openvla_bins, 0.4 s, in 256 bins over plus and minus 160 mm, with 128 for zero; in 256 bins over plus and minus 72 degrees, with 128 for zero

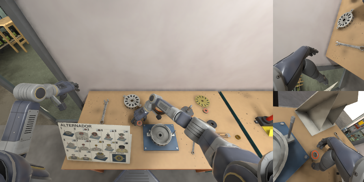R 24 233 822, 0 64 77, -92 29 -25, 60, tips 15 9 124, 24 84 125, 6 85 125, -10 41 66, -21 39 60. L -387 28 630, -36 43 83, -50 66 -56, 96, tips 15 12 123, 21 -106 124, 4 -106 125, -13 -107 122, -28 -104 102. Base. Head 0 50. Camera 812, 0 -64 -77

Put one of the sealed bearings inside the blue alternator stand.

127 135 138 129 128 128 161 128 128 128 128 128 128 128 128 128 128 128 128 128 128 128 128 128 128 128 128 128 255 128 128 128 128 128 128 128 128 128 128 128 128 128 128 128 128 128 128 128 128
